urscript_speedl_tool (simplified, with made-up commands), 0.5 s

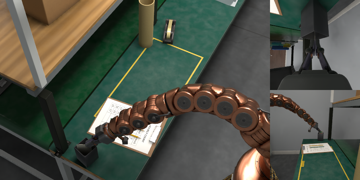R -198 1391 774, -71 71 -2, 3 0 -100, 0. Camera 1521, 0 80 60, 100 1 0

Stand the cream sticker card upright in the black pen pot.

speedl(in_tool([0.025, -0.003, 0.024, 0.00, 0.00, 0.00]), a=5)
rq_move(254)
